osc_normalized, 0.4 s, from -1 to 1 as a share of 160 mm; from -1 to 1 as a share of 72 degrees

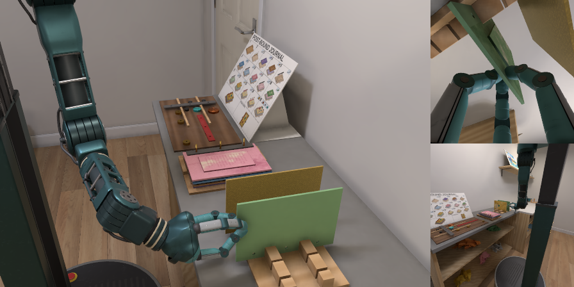R 404 -392 105, 100 0 0, 0 50 87, 0, tips 0 -6 151, 11 6 152, -5 3 151. Base. Camera 212 -948 630, 21 84 -49, 97 -25 0

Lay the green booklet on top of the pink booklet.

[0.000, 0.007, 0.420, -0.004, -0.026, 0.001, 0.46, 0.000, 0.000, 0.000, 0.000, 0.000, 0.000, 0.000, 0.000, 0.000, 0.000, 0.000, 0.000]
